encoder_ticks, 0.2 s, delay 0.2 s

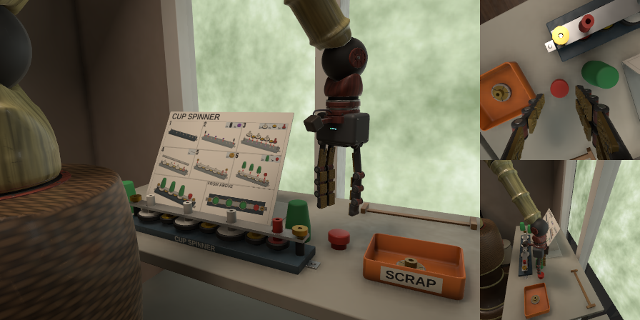R joints 51 23 36 85 0 36 -17, 394 -450 101, 0 1 -100, 56 83 0, 56. Torso joints 253. Camera -302 -488 338, 92 33 -21, 33 -94 -4
2631,2310,2454,3018,2052,2462,1851,56,253

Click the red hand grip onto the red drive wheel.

2632,2349,2472,3001,2057,2419,1599,56,253
